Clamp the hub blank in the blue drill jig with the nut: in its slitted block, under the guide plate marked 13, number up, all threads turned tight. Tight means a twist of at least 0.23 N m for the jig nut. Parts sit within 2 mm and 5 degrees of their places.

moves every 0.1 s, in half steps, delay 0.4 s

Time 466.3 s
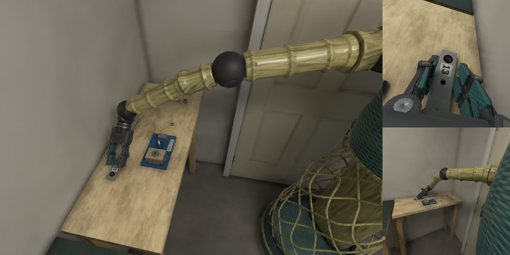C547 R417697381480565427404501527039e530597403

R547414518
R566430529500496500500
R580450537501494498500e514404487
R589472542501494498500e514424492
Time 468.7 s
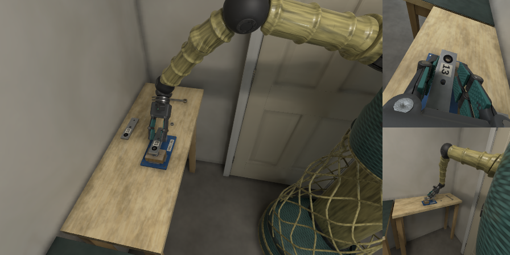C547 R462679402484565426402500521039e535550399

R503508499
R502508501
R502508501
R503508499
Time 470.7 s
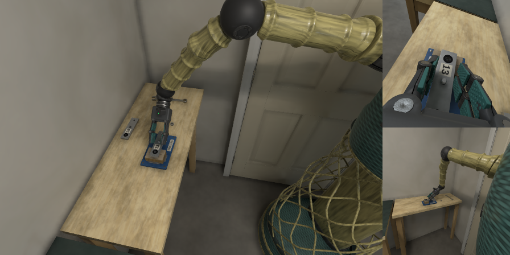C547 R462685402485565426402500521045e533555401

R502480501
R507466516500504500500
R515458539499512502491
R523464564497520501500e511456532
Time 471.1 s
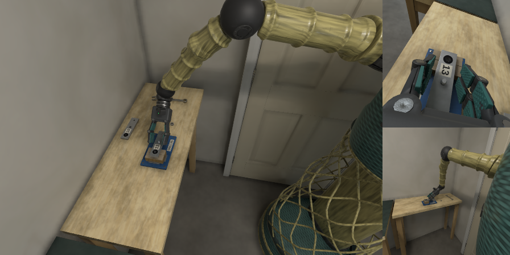C547 R462685402485565426402500521052e533555401

R528480583497528501500e509466544
R532500592496532502500e506476557
R533514595496534502500e503488562
R532524592496532502500e501502563
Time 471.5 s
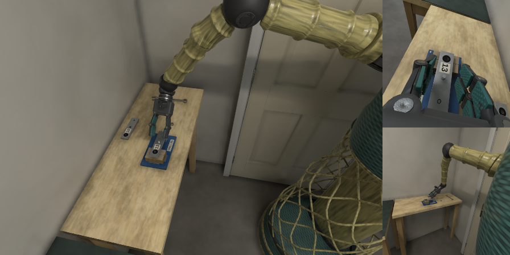C547 R463679406481565426403500525048e535549404

R529534586497532501500e501512563
R527540573497528501500e499520557
R521538559497522501500e497524545
R515530541499516502500
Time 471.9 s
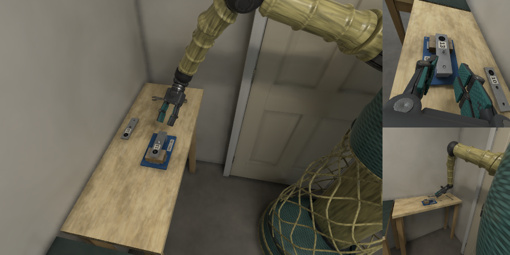C547 R469678426463562431412500547043e536543415

R511522525
R505510512
R502502504
hold
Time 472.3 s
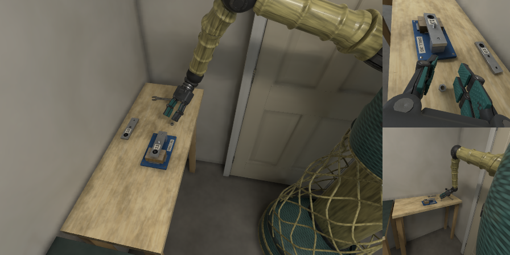C547 R475687444448560439424500565043e536547428

hold
R499500497
R493504492
R487512486
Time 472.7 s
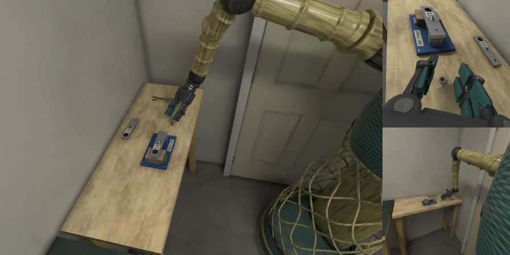C547 R476689447447560440426500567043e536549431

R486522488
R489530491500502500500e491530495
R496526495
R499518497
R501508498500500500500
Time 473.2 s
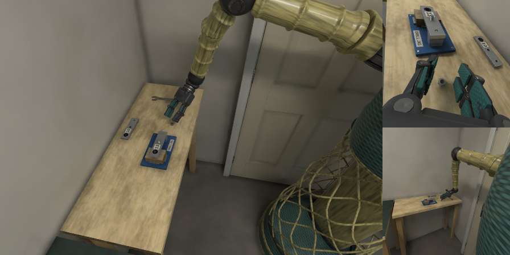C547 R475690445447560440425500567043e535550430

hold
hold
R501498498500500500465
hold
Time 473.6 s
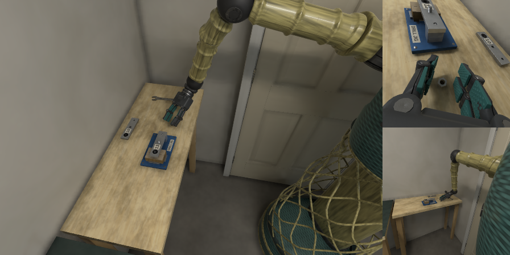C547 R473696444446560441426500567043e534556430

hold
hold
hold
hold
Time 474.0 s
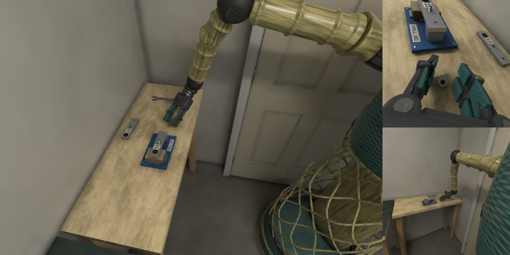C547 R473697444446560441426500567035e534556430

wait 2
R500484500
R501466498
R500442493500504500500e512448484
R497422485500510500500e518428473
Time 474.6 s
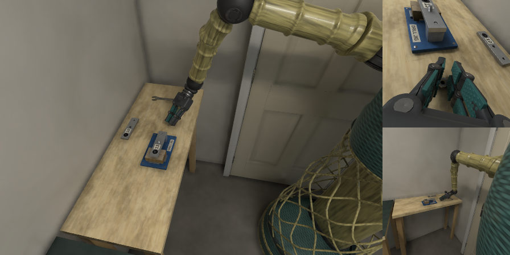C547 R473697444446560441426500567016e534556430

R491412464500516500500e524414458
R486416444500520500500e527414446
R478438422500522500500e523430432
R473460408500522500500e518452425
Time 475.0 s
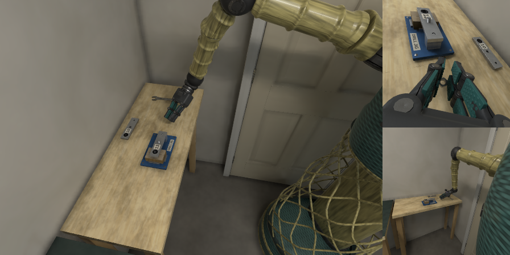C547 R473688443445560442428500569016e535549429

R469484399500520500500e512472419
R470500400500520500500e508488419
R474510406500520500500e504502421
R477518420500516500500e502512429
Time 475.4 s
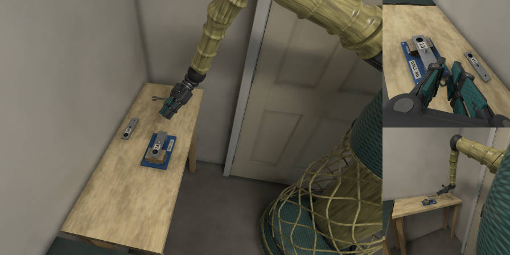C547 R470673432438560450437500578016e541532418

R484524447500510500500
R493530473
R499526490
R500516500
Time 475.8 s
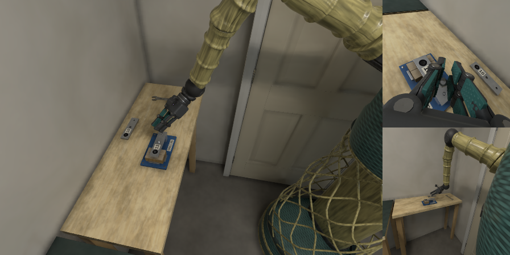C547 R463672409430560461451500587016e543529400

R500506500
R501500498
hold
hold
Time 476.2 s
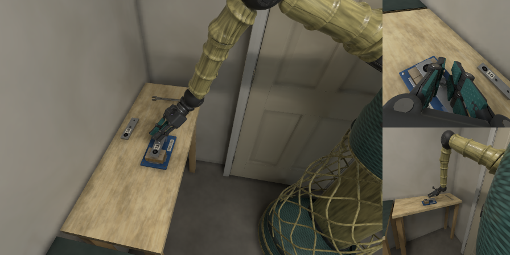C547 R461678404429560463454501589016e541534394

hold
hold
hold
R500498500
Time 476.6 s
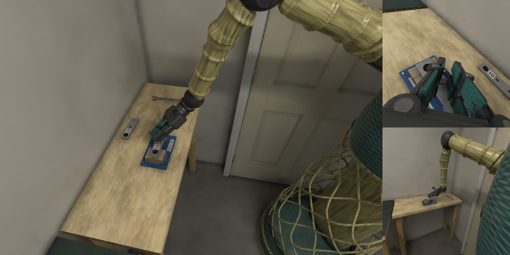C547 R461678403429560463454500589016e541534394

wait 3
R500502500
R502504501
R502506501
R500508500
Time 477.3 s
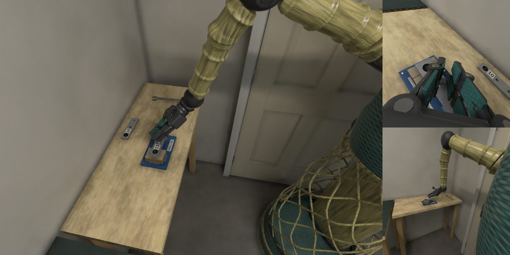C547 R461678404429560463454500589016e541534394

R500508500
R501508498
R501510498
R500510500
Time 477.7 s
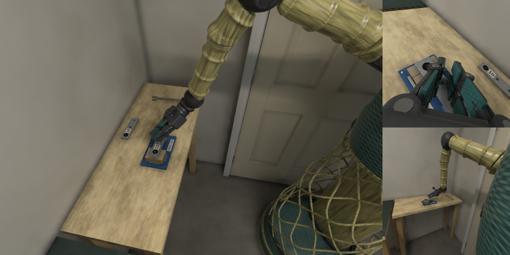C547 R461679404429560463454500589016e541535394

R500510500
R502508501
R500498500
hold
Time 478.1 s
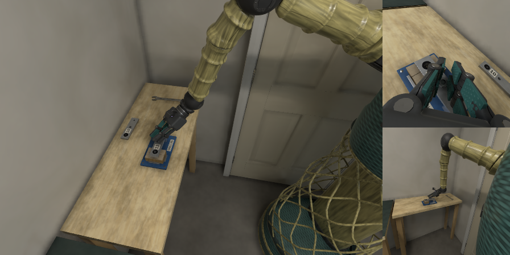C547 R461682404429560463454500589016e540537395

hold
hold
hold
hold
